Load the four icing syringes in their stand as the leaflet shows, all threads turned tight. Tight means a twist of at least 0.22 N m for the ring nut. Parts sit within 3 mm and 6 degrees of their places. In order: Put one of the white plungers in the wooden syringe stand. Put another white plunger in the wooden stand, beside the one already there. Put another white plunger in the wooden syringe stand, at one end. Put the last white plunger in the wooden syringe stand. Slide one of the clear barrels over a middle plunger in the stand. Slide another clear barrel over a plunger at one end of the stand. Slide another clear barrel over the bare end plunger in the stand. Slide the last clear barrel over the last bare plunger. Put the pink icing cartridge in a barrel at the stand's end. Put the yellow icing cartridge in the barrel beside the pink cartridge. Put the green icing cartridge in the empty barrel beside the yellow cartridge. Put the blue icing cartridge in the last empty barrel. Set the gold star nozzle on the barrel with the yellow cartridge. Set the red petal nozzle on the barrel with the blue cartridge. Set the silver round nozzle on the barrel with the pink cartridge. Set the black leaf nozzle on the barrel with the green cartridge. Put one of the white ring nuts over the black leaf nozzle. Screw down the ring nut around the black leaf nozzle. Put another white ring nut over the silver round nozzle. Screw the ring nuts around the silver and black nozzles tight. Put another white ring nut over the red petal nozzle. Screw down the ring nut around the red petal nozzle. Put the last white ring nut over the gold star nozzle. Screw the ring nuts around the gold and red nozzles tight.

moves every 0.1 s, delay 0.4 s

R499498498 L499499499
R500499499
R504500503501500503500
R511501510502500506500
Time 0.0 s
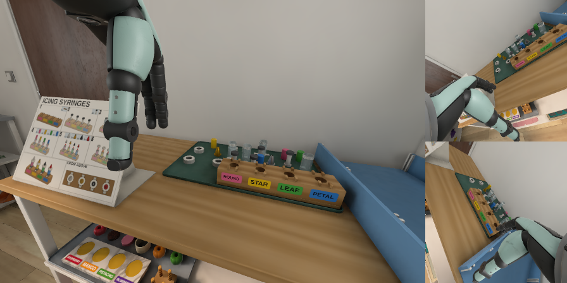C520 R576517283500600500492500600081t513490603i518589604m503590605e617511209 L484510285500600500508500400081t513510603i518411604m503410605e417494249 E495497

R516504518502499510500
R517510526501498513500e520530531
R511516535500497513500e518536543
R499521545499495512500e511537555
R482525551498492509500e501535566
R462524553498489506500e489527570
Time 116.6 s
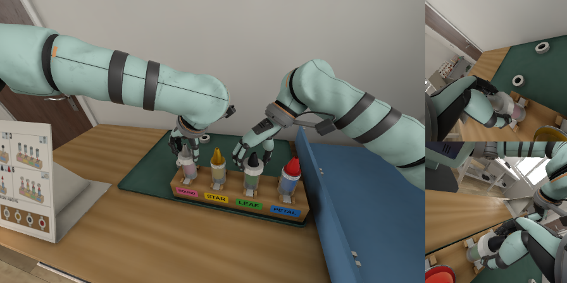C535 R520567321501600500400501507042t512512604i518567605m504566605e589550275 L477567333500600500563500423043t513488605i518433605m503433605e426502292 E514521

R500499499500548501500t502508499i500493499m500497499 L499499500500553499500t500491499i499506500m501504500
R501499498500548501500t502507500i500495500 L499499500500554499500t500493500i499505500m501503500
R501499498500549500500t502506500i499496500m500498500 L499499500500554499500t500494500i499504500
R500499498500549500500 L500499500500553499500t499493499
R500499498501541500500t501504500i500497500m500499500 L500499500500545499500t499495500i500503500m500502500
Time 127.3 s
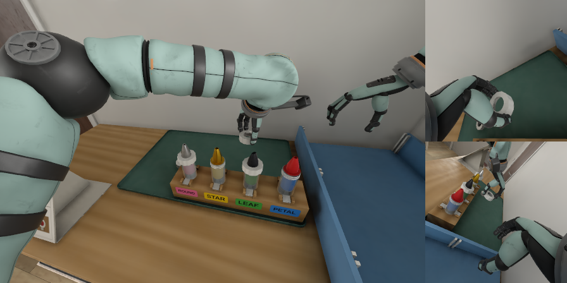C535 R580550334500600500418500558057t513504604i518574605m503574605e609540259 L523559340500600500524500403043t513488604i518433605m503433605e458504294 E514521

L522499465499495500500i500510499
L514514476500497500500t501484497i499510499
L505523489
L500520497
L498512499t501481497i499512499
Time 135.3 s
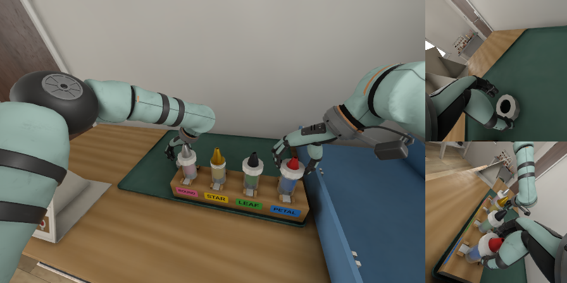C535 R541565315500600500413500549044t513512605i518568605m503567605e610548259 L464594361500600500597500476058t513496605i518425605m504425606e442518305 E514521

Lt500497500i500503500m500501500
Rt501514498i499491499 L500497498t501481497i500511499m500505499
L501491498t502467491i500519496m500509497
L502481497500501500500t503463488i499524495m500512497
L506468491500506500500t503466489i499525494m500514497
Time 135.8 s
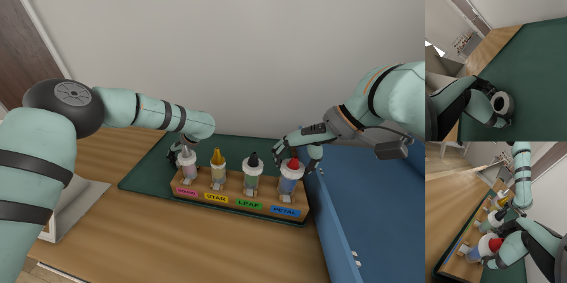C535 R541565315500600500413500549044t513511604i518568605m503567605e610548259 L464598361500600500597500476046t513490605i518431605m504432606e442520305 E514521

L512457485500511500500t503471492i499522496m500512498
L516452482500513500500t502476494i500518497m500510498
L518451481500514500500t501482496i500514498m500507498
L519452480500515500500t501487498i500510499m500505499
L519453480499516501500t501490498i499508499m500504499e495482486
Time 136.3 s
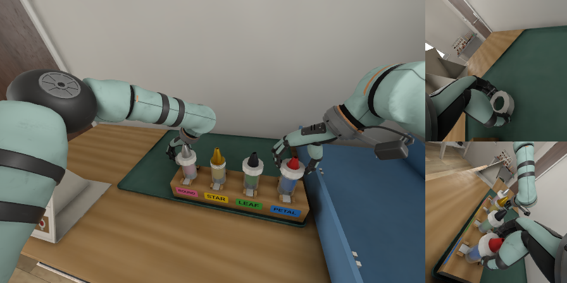C535 R541565315500600500413500549044t512511604i517568605m503567605e610548258 L466588358500600500595500470042t513487605i518432605m503433605e440511301 E514521

L521455478499517501500t501492499i499506500m500503500
L523458475499519500500
L527466470500523500500t501487498i500508499m500504499
L532475467500526500500t501481497i500513498m501506499
L533486466499527500500t501477495i500515497m501508498
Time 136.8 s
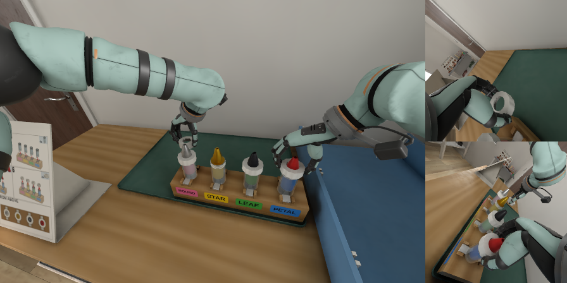C535 R541565315500600500413500549044t512511604i517568605m503567605e610548259 L478561347500600500581500441044t513489604i518432605m503433605e436498292 E514521

L532497467499526500500t501477496
L522513476499519499500t501478496i499514498
L511525488499509499500t501479496i499513498m500506498
L503523495499503499500t502481497i499512499m500506499
L500514498t501482497i499511499m500505499
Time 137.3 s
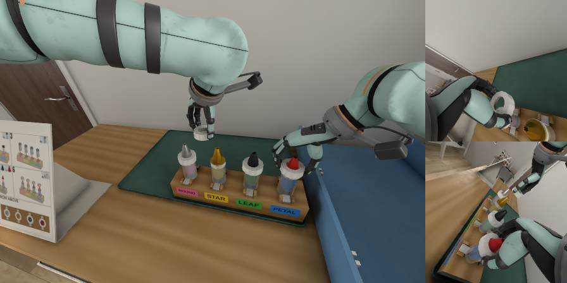C535 R541565316500600500413500549044t512511604i517568605m503567605e610548259 L493550332499600501548501413043t513488604i518433605m504433605e435493286 E514521

L499506499t501483497
hold
hold
Lt501482497
hold
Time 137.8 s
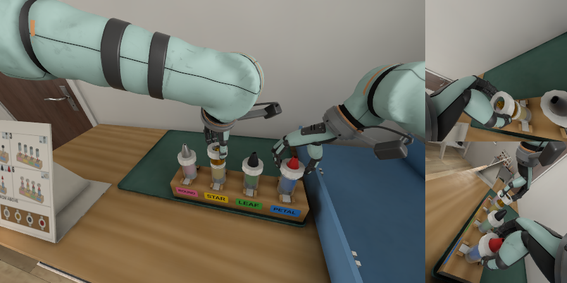C535 R541565316500600500413500549044t512511604i517568605m503567605e610548259 L498559327500600500536500407043t513488604i517432605m504433605e435496289 E514521

L499501499
L499503499
L499506499
L499509499
L499508499
L500506499
L500504499
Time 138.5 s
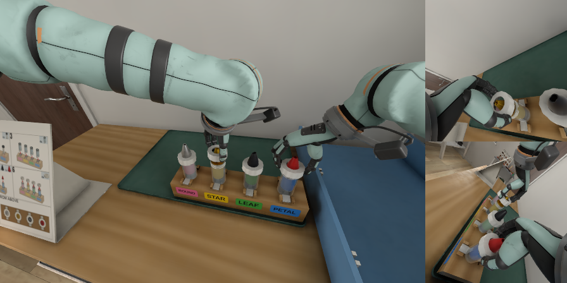C535 R541565316500600500413500549044t512511604i517568605m503567605e610548259 L498561327500600500536500407043t513488604i517432605m504433605e436497290 E514521

R500498499500502500500 L499502499500503500500t501483497
R500499499500516500500 L499501499500521500500t501486498i500509498m500504499
R499499499500532500500 L499500499500541500500t501488499i500508499
R498499499500540500500 L498500500500551500500t501489499i500507499m500503500
R498499500500542500500 L498500500500554499500t500490499
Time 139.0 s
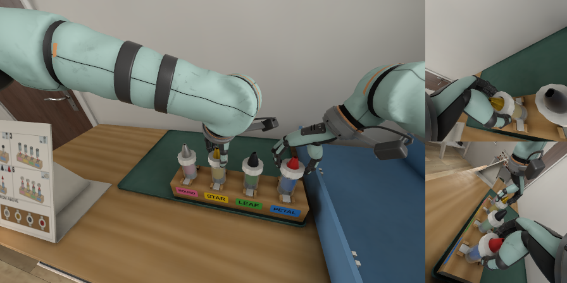C535 R541565316500600500413500550044t512511604i517568605m503567605e610548259 L498565327500600500535500406043t513488604i517432605m504433605e436498291 E514521

R499498500500542500500 L499500500500555499500
R500499499500542500500 L500500500500554500500t500489499
R499499499500542500500 L500500500500554500500
R499499499500542500500 L499500500499554499500
R499499499500542500500 L499499501499554499500
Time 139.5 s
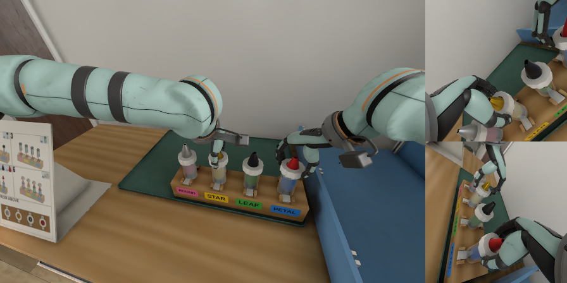C535 R541566316500600500459500591044t512511604i517568605m503567605e611537256 L498565327499600500457500410044t513489604i517432605m503433605e412515297 E514521

R499499499500542500500 L500499500499554499500
R499499499499542500500 L501500500499554499500
R499499499499540500500t502511499i500493500e462471510 L501500499500552499500t499491499i500507500
R499499498500526499500t501504500i500497500m500499500 L500499499500534499500t499497500i500503500m500501500
R499498498500507499500t500499500i500501500m500501500 L500499499500510500500t500501500i500499500m500499500
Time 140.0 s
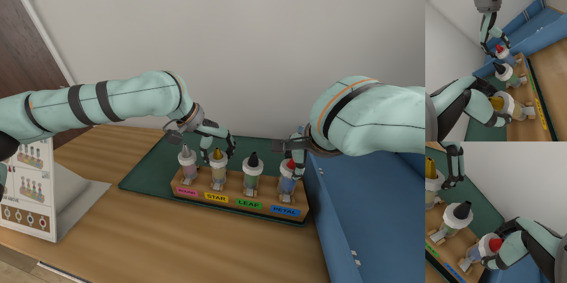C535 R541566316500600501544500590044t512511604i517568605m503567605e598520261 L498565328499600500400499499044t514488605i517432605m503433605e409530301 E514521

R499499498499484500500t500499500i500501500 L500499499500485501500t500501500i500499500
R500499498499465501500t500498500i500502500m500502500 L500499499500466501500t500502500i500498500m500498500
R501499498500454501500t500498500i500502500m500503500e542546494 L501498498500454500500t500502500i500498500m500498500
R501499498500448500500t500494500i500505500m500505500 L501498498500447500500t500506500i500495500m500495500
R502499498500445500500t500495500i500504500m500505500 L500498498500445500500t500505500m500495500
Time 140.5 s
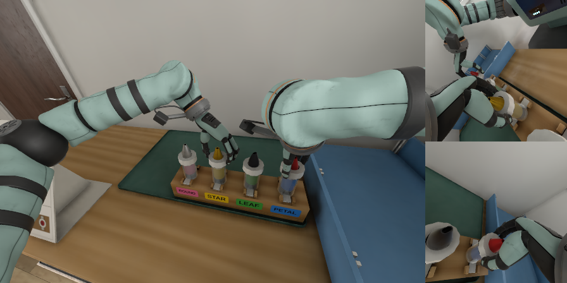C535 R541565316500600500572500570047t512510604i518569605m503568605e591513263 L498566327500600500410500543046t514490605i517430605m503432606e415534305 E514521

R501498499501444501500t501497500m500503500 L500497498501445499500t499504500i500498500e501467487
R501498500501445502500 L500497498501445499500
R501499500500445501500 L500497498501445500500
R501500500500445501500 L501498499501445500500
R501499500500445501500 L501498500501445500500
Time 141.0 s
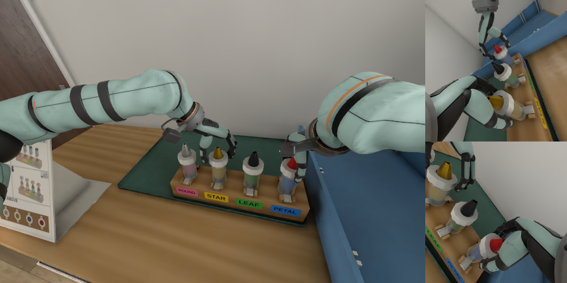C535 R541565315501600499487501599057t512505604i518574605m503574605e610536257 L498566327499600499411499454056t514495605i517425605m503427606e407521297 E514521

R500499500500445501500m501500500 L500498499501444501500
R499498499500447501500t500503500i500498500m501498500 L500497499501447501500t500499500i500503500m500502500
R498498499500465501500t500506500i500495500m500495500 L500496498501465501500t500496500i500506500m500505500
R498498499500487500500 L499497498501486501500
R498498498500497499500t500505500i500495500m500495500 Lt500496500i500505500m500505500
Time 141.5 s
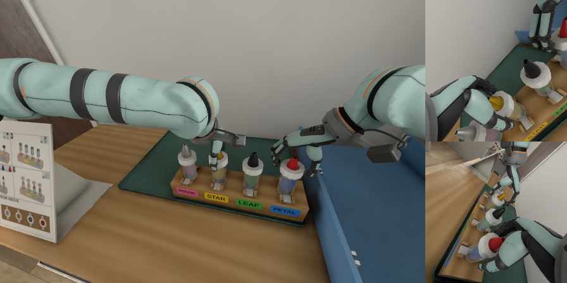C535 R541566316501600500408501539057t513505604i518574605m503574605e608550261 L498566327501600499494499400058t513496605i517426605m503426605e426504295 E514521

Rt500501500i500499500m500500501 Lt500496500i500504500m500504500
R499499499t501513499i500492500m500497500
Rt502527494i500483497m500492498 Lt500501500i500501500m500501500
Rt503536489i500476495m500488497 Lt500488499i500508499m500504499
Rt502531492i499478496m500490498 Lt502474495i500517497m500508498
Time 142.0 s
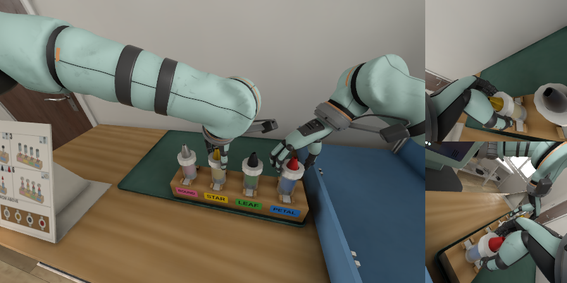C535 R541566316500600500400500497047t513510604i518569605m503569605e604550265 L498566327500600500536500407048t513492605i517432605m503431606e436498292 E514521

Rt502527493i499480496 Lt503465491i500522495m501511497
R499498499500511500500t501520496i499485498m501493499 L499498499500510500500t502472493i499519496m501509497
R500499499500532500500t501514498i499489499m501495500e514503487 L500498499500531500500t502476495i499518497m500510498
R500499498500547500500t501510499i499492499m501497500 L499499499500547500500t501482497i499514498m500507499
R499499499500553500500t501507499i499494499m500497500 L498499500500553499500t500487498i500511499m500505499
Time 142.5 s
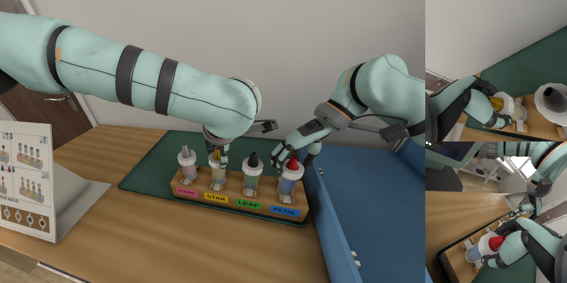C535 R541566316500600500400500500043t512513605i518568605m503567605e603550265 L498566327500600500534500406042t513489605i518433605m503434605e436499292 E514521

R499499499500553500500t501506499i500495499m500498499 L498499500500554499500t499491499i500508499m501504499
R500499498500553500500t502506500m500498500 L499499500500554500500t499493499i500507499m501503499
R500499498500553500500t502509499i500494500 L499499500500554500500t499494500i500505500m500502500
R499499498500554500500t502514498i499491499m500496499 L499499500500554499500t499494500
R498499498500554500500t502517497i499489499m500495499 L499499500499554499500t500491500i500506500m500503500
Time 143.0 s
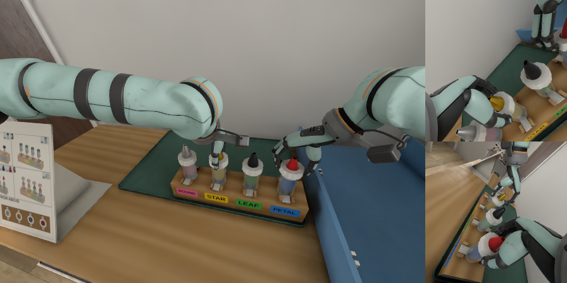C535 R541566316500600499431501572045t512511604i518568605m503568605e612545257 L499566327499600500457499410043t513490605i518433605m503434605e414514297 E514521

R498499499500554499500 L500499500499554499500t500488499i499508499m500504499
R499499499500553499500t503515498 L500499499499554499500t500487498i499509498
R499499499500553499500t503514498i500490499 L500500499499554499500e528518518
R499498499500544498500t501508500i500494500m500498500 L501500499499544499500t500493500i500505500m500502500
R499498499499522498500t500501500i500499500m500499500 L500499499500522500500t500500501i501500500m501500500
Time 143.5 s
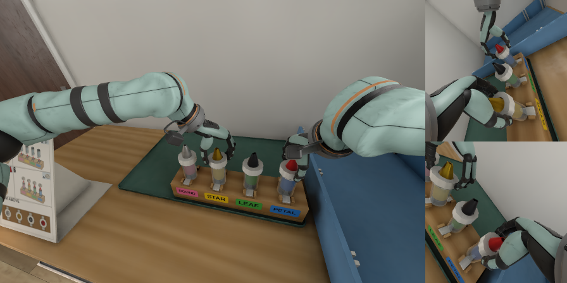C535 R541566316499600500534501594044t512512604i518568605m503568605e603525260 L498566328499600501400499499044t514490605i518434606m503435605e408529301 E514521

R499499499499497499500t500499500i500501500m500501500 L500498499500497501500t500501500i501499500m500499500
R500499498500474500500t500499500i500502500m500502500e524526500 L500498499500474501500t500502500i500499500m500498500
R501499498500459500500t500499500i500502500m500503500 L500499498500459500500t500502499i500498500m500498500
R501498499500450500500t500498500i500503500m500503500 L500498498500450500500t500503500i500497500m500497500
R501498499500446500500t500494500i500504500m500505500 L500497498500446500500t500504500i500494500m500493500
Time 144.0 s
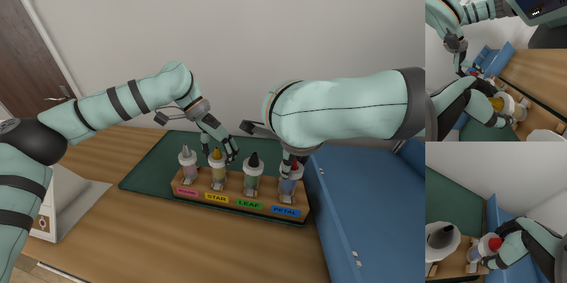C535 R541566315500600500571500570046t512510605i518569605m503568605e589512263 L498566327500600500410500543046t514492605i518432605m503434605e416534305 E514521

R502499498500445501500t500495500 L500498498501445500500t499502500m500494500
R502499499500445501500m500502500 L501498498501445499500
R502499500501444501500 L501498498501445499500
R501499500501444501500 L501498499501445500500
R501499500500445501500e494531511 L501498499501445500500e542464497
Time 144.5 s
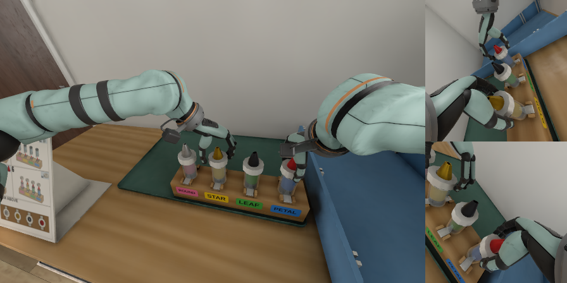C535 R540566315500600499488501599056t512506605i518574605m503574605e609533258 L498566327499600500411499454056t514496605i518427605m503427605e407523297 E514521

R500498500500445501500 L500498499501444500500
R499499500500445501500 L500497499501444501500
R499499500500455501500t501505500i500495500m500495500 L499497498501455501500t500495500i500505500m500505500
R499498499500477500500 L499497499501476501500
R498498498500493499500i500495500m500495500 L499498499501492501500t500495500i500505500m500505500
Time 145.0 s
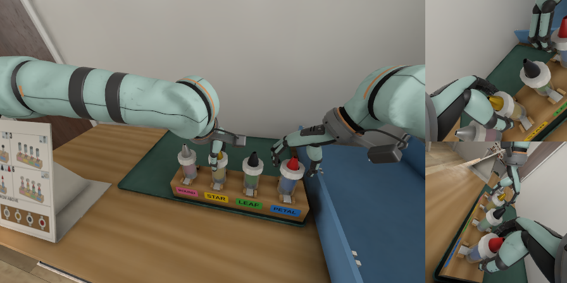C535 R541566315500600500408500539057t512504605i518574605m503574605e609550260 L498566327501600499494499400057t513495605i518426605m503426605e423505295 E514521

Rt500504500i500495500m500495500 Lt500496500i500505500m500505500
R499498499i500498500m500499500 Li500502500m500501500
Rt501516498i499490499m500495499 Lt501484498i499511499m500505499
Rt502530493i499482497m500492498 Lt502470493i499519497m500509498
Rt503534490i499478495m500489497 Lt503466490i499522495m500511497
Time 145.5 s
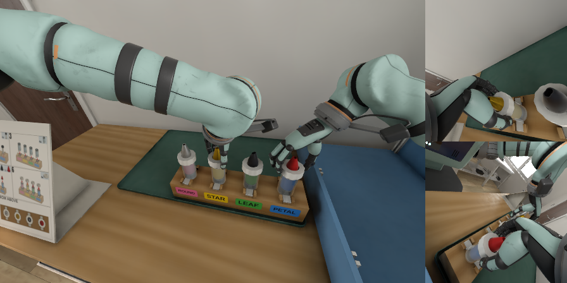C535 R541566315500600500400500498048t513509605i518569605m503568605e604551265 L498566327500600500536500407047t513491605i518431605m503431605e436498291 E514521

Rt502527493i500481496m501491498 Lt502472493i500519496m501509498
R499498499500502500500t501523495i500482497 L499498499500502500500t501477495i500517497
R499499499500520500500t501515497i500487498m501493499 L499499499500520500500t501484497i500512498m501506499
R500499499500542500500t501511499i499490499m500495500 L499499498500541500500t500489498i499509499m500505499
R499498498500552500500t501508499i499493499m500496500 L498499498500552499500t500491499i499507500m500503500
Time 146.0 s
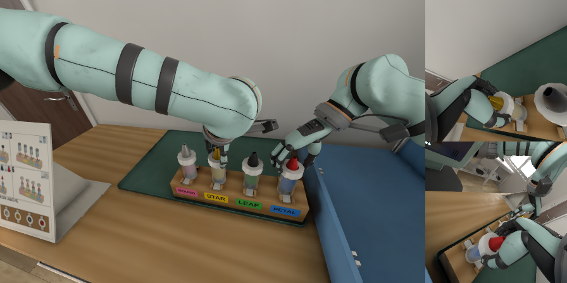C535 R541566315500600500400500498043t513513604i518568605m503567605e603551265 L498566327500600500536500407042t513488604i518432605m503433605e436498291 E514521

R499499498500553500500t501507500i499494500m500497500e515483482 L498499499499554499500t500493500i500505500
R500499499500553500500t501506500i499496500m500498500 L498499499500554499500t500494500m500502500
R500499499500553500500t502507500 L499499499500554499500t500492499m500503499
R499499498500554500500t502510499i499494499m500497499 L499499500500554500500t500489499i499508499m500504499
R499499498500554500500t502513498i500492499m500496499 L499499501500554499500t500487498i499509499
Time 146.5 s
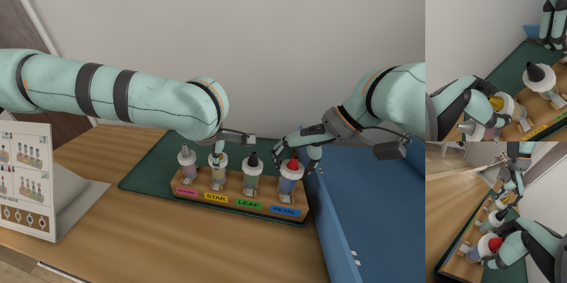C535 R541566316500600500424501564044t512510604i518567605m504567605e612546257 L498566327499600499466499406044t513489604i518432606m503433605e417511296 E514521

R499499499500554499500t502515498i500490499m500495499 L499499501499554499500
R498499499500553499500 L499499501499553499500
R498499499500553499500t502514498 L500500500499554499500
R499499499500551499500t502511499i499492499m500496499 L500500500499552500500t499490499i500507499e531517518
R499499499500533499500t501504500i500497500m500498500 L500499500500533500500t500496500i500503500m500501500
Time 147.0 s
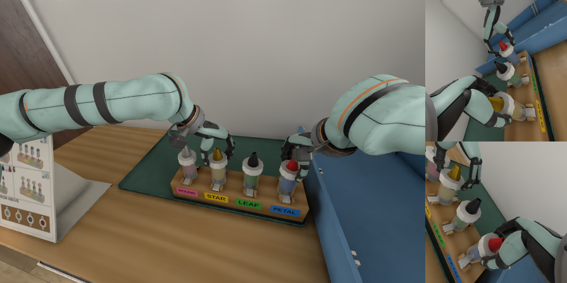C535 R541566315499600499515501599044t512511604i518567605m503567605e605527259 L498566327499600500402499480044t514489605i517432605m503433605e407527300 E514521

R499499498500510499500t500499500i500501500m500501500 L501499499500510500500t500501500i500499500m500499500
R500499498499485499500t500499500e513517502 L501499498500485500500t500501500
R500499498499465500500t500498500i500502500m500502500 L500498498500465500500t500502500i500498500m500498500
R501499498500453500500t500498500i500502500m500503500 L500498498500454500500t500502500i500498500m500498500
R501498498500447500500t500495500i500505500m500506500 L500498498500448500500t500505500i500495500m500495500
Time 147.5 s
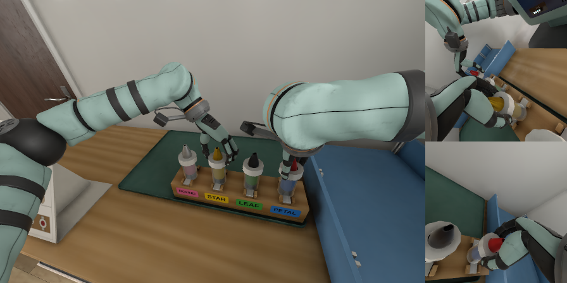C535 R541566316500600501574500567046t512510605i518568605m503567605e588511263 L498566327500600500411500546045t514490605i518431605m503433605e416534306 E514521

R502498498500445500500 L501498498500445500500m500495500e491470484
R502498499501444501500 L501497498500444500500
R502499500501445501500t501499500 L501497498501445500500
R501499500500445501500 L500498499501445500500t499500500
R500499500500444501500 L500498499501444500500
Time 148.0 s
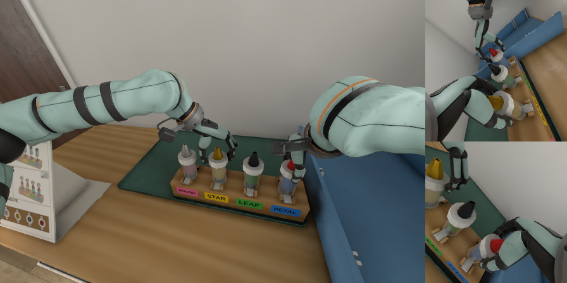C535 R540566315501600499498501600055t512505605i518573605m503573605e607531258 L498566327499600499407499464055t513494605i518427605m503428605e406524298 E514521

R500499500500444501500 L500498499501444500500m501500500
R500499500500445501500 L500498499501445500500
R499499500500447501500t500502500i500498500m500498500 L500497499502447501500t500498500i500502500m500502500
R499498499500465501500t500505500i500495500m500495500 L500497499502465501500t500496500i500504500m500505500
R499498499500486500500 L500497498501486501500t500496500i500504500
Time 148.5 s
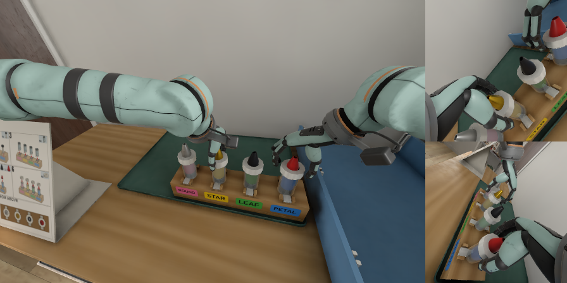C535 R541566315501600500413501548057t513504605i518574605m503574605e610547258 L498566327500600498484498401057t513495605i518426605m503426605e421506295 E514521

Rt500505500i500495500m500495500 Lt500496500i500505500m500505500
Rt500504500i500496500m500496500 Lt500496500i500505500m500504500
Rt500505500i500496500m500498500 Lt500496500
Rt501519497i499488498m501495499 Lt501488499i500507499m500503499
Rt502532492i499479496m501491498 Lt502474494i500515497m500507498
